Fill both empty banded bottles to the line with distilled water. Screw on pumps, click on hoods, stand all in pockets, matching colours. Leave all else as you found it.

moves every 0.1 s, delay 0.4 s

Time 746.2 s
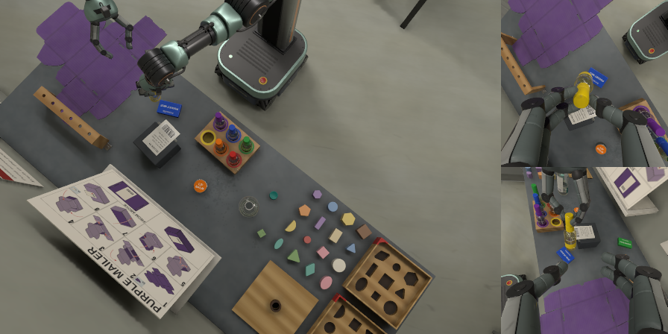C581 R403747379522573435420475445048t500467645i512533646m488532646e432745472 L431764351474596513594522525010t500512643i512483646m488488645e501722400

L540516475495504492500
L540517476495504492500i500526488
L536515479495503493500
L527510486496502495500
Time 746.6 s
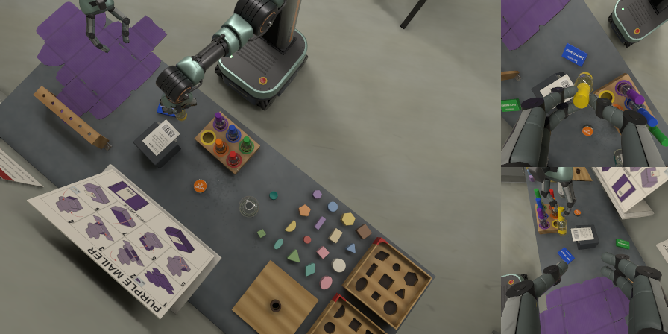C581 R402742380522573435420475445048t500467645i512533646m488532646e430744472 L450773338488599506598510518010t500512643i512483646m488488645e508726395

L517505492497502496500
L509502497
hold
L501498501
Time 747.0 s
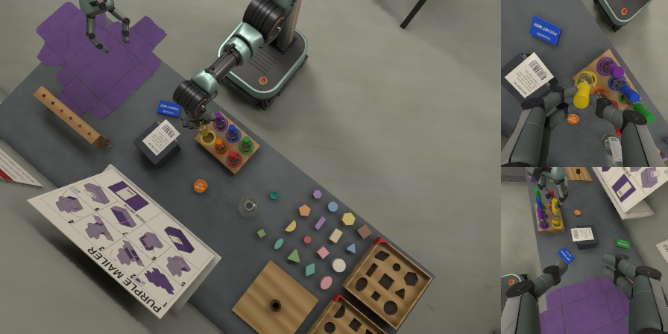C581 R402743380522573435421475445048t500467645i512533646m488532646e430744471 L464780329498600501599502513010t500512643i512483646m488488645e514729393

hold
hold
hold
hold
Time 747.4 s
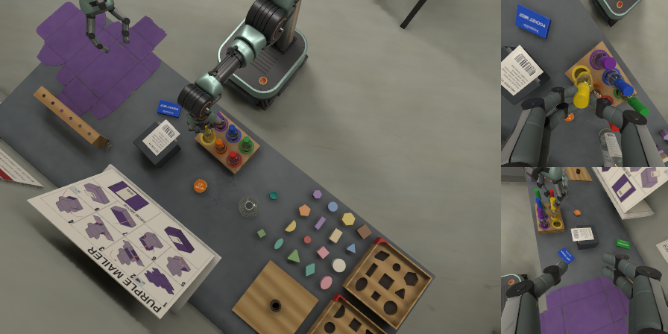C581 R402743380522573435421475445048t500467645i512533646m488532646e430744471 L467781328500600499599500512010t500512643i512483646m488488645e514729392

hold
hold
L500498502
hold
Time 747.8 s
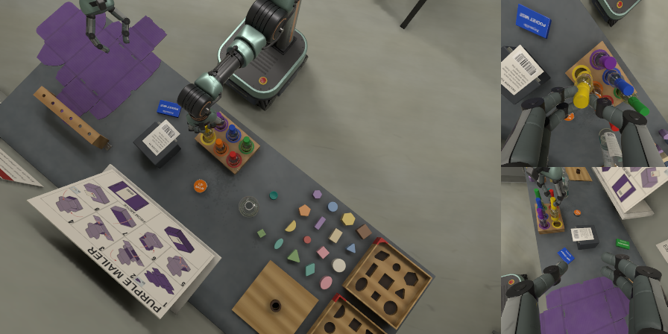C581 R402743380522573435421475445048t500467645i512533646m488532646e430744471 L467781328500600499599500512010t500512643i512483646m488488645e514729392

hold
hold
hold
hold
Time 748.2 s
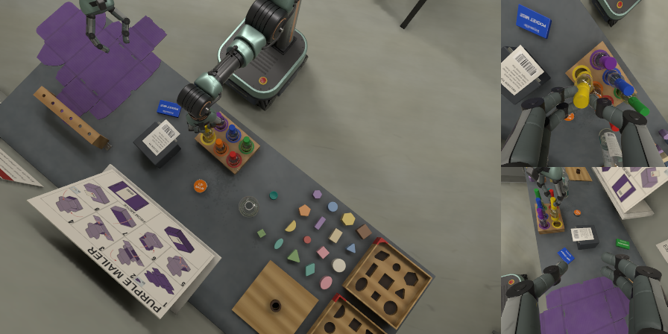C581 R402743380522573435421475445048t500467645i512533646m488532646e430744471 L466781328500600499599500512010t500512643i512483646m488488645e514729392

hold
hold
Lt500479489i500526487m500516493
hold
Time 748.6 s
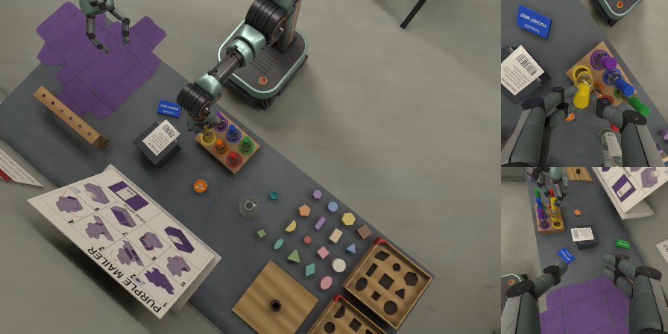C581 R402743380522573435421475445048t500467645i512533646m488532646e430744471 L466780328500600499599500512010t500512643i512483646m488488645e514729392

hold
hold
hold
hold
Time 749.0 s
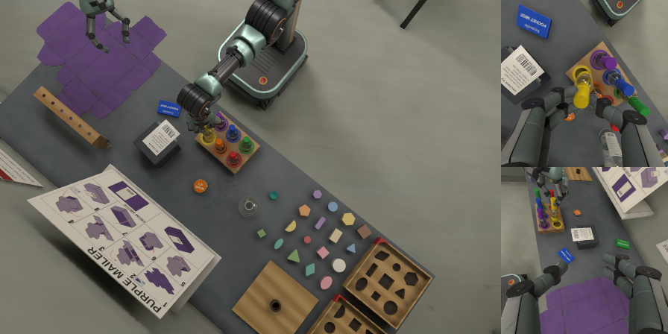C581 R402743380522573435421475445048t500467645i512533646m488532646e430744471 L466780328500600499599500512010t500512643i512483646m488489645e514729392

hold
hold
L501500502500500501500
L501503502500500502500
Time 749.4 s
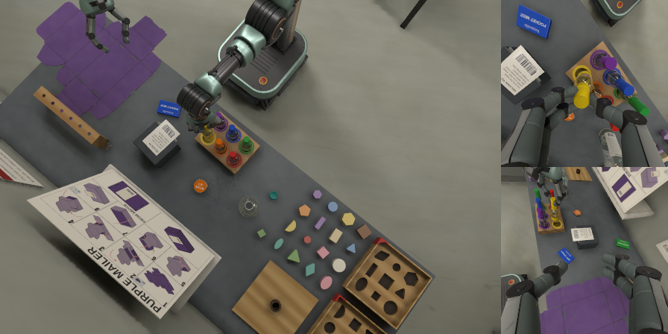C581 R402743380522573435421475445048t500467645i512533646m488532646e430744471 L466780328500600499599500512010t500513643i512483646m488489645e514729392

L501505502500500503500
L501504502500500503500
L501504502
L501505502499500502500
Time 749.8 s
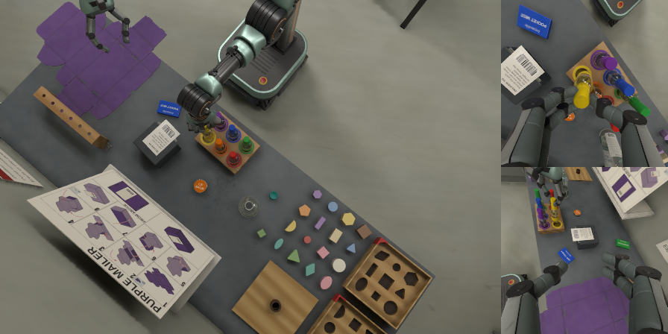C581 R402743380522573435421475445048t500467645i512533646m488532646e430744471 L466781328499600500599501512010t500513643i512483646m488489645e515730392

L501505501499500502500
L501505502500500502500
L501504502500500502500
L501505502
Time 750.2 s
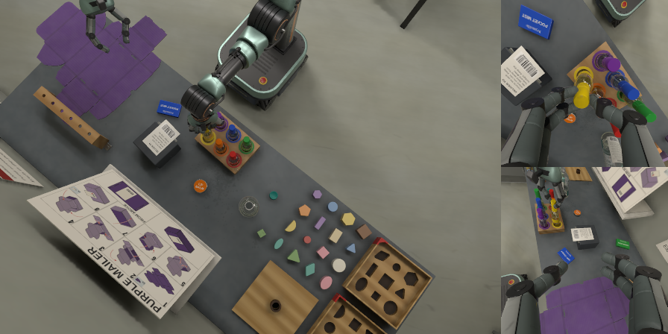C581 R402743380522573435421475445048t500467645i512533646m488532646e430744471 L466784328496600499599504512010t500513643i512483646m488489645e516732393

L501505501
L501504501
L501504501
L501504501
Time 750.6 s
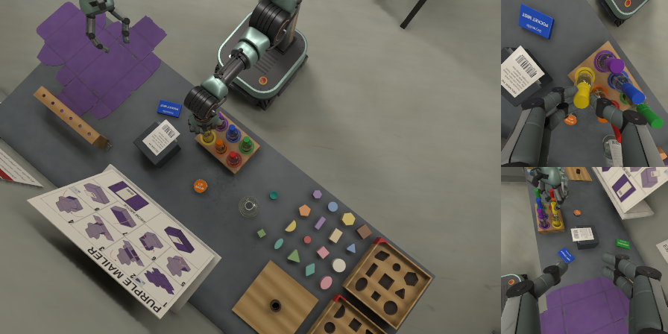C581 R402743380522573435421475445048t500467645i512533646m488532646e430744471 L466786328493600499599507512010t500513643i512483646m488489645e517734394

L501504502
L501504502
L501505502500500501500
L501505502
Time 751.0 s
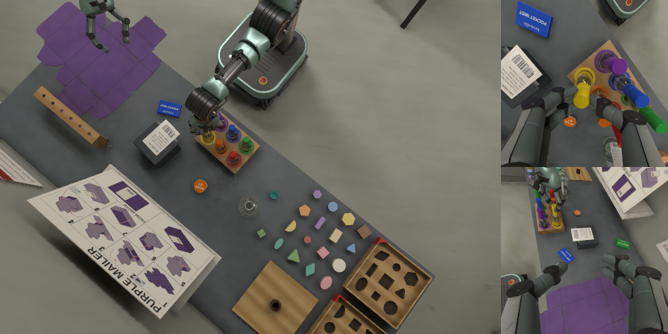C581 R402743380522573435421475445048t500467645i512533646m488532646e430743471 L466789328493600499599507512010t500513643i512483646m488489645e517734394

L501504501i500527486
L501504501
L501504501
L501505502
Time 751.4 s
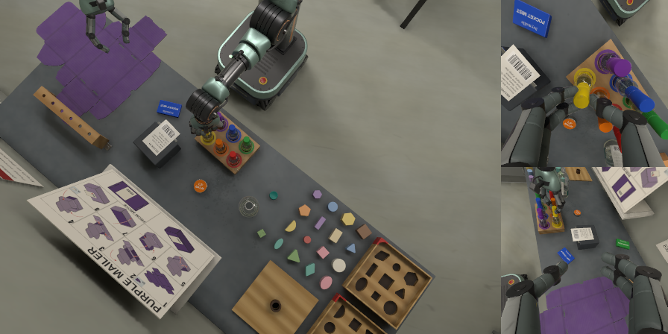C581 R402743380522573435421475445048t500467645i512533646m488532646e430744471 L466791328492600499599508512010t500513643i512483646m488489645e518734394

L501498502
hold
L501499501
hold
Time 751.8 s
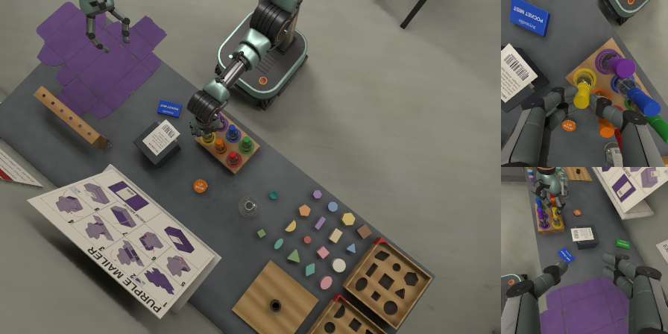C581 R402742380522573435421475445048t500467645i512533646m488532646e430743471 L466793328492600499599508512010t500513643i512483645m488489645e517734394

hold
hold
hold
hold
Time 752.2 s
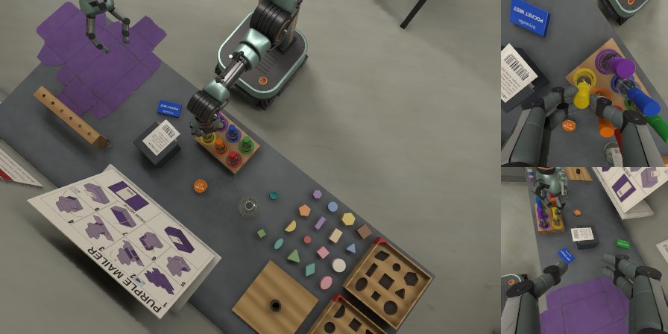C581 R402743380522573435421475445048t500467645i512533646m488532646e430743471 L466793328492600499599508512010t500513643i512483645m488489645e517734394

Lt500480490i500524488m500514494
Lt500491497i500511496m500506498
Lt500501500i500499500m500499500
Lt500502500i500498500m500498500
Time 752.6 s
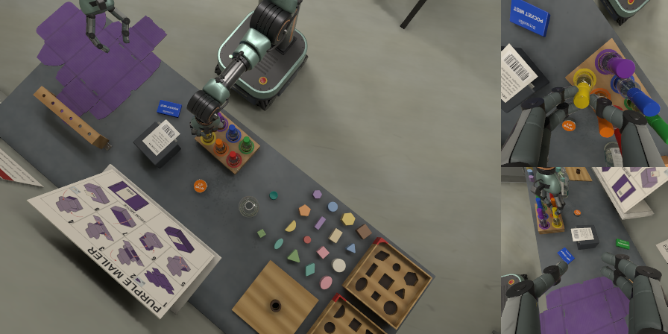C581 R402742380522573435421475445048t500467645i512533646m488532646e430743471 L466793328492600499599508512010t500513643i512483645m488489645e518734394

L501499502t500502500i500498500m500498500
Lt500503500i500497500m500497500
Lt500503500i500497500m500497500
Lm500497500
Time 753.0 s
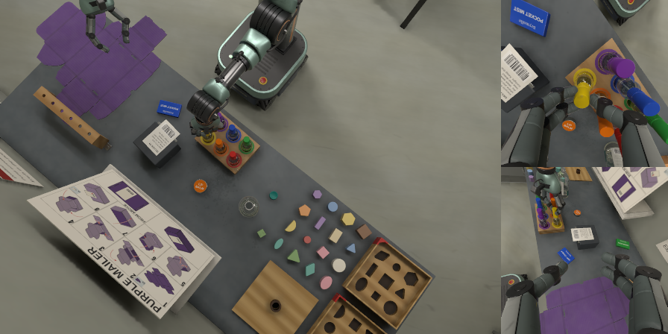C581 R402743380522573435421475445048t500467645i512533646m488532646e430743471 L466793328492600499599508512014t500515644i512481646m488487645e518734394

hold
hold
hold
hold
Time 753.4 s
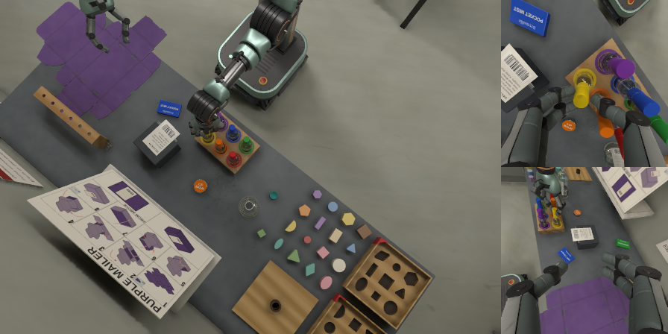C581 R402743380522573435421475445048t500467645i512533646m488532646e430743471 L466793328492600499599508512019t500518644i512478646m488484645e518734394

hold
hold
hold
L501495501
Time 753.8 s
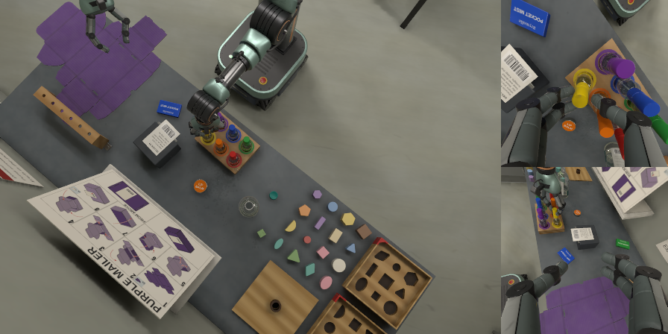C581 R402743380522573435421475445048t500467645i512533646m488532646e430743471 L466793328492600499599508512021t500518644i512477646m488483645e518734394

L501489502
L501478502i500501500
L501469502i500502500
L501461501t500502500m500497500
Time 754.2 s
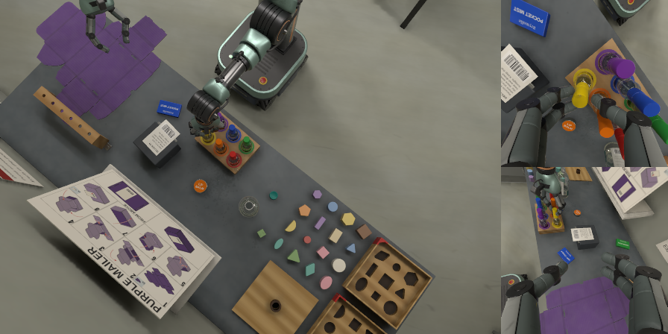C581 R402743380522573435421475445048t500467645i512533646m488532646e430744471 L466793328492600499599508512021t500518644i512477646m488483645e518734394

L500459501t500503501i500500501m500496501
L500465501t500504501m500496501
L501476502500500499500t500504501i500498500m500497501
L501487502t500503501i500499500m500498501
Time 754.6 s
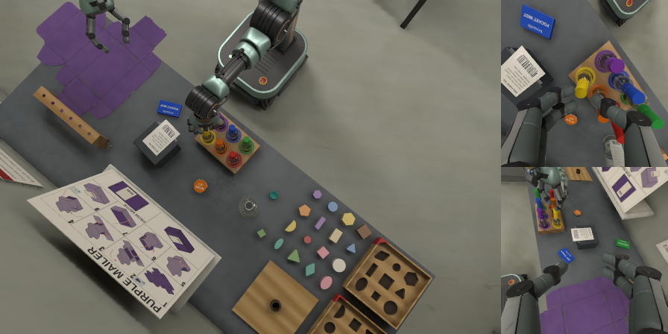C581 R402743380522573435421475445048t500467645i512533646m488532646e430743471 L466782328492600499599508512021t500519644i512479646m488482645e517733393

hold
Lm500499500
hold
hold
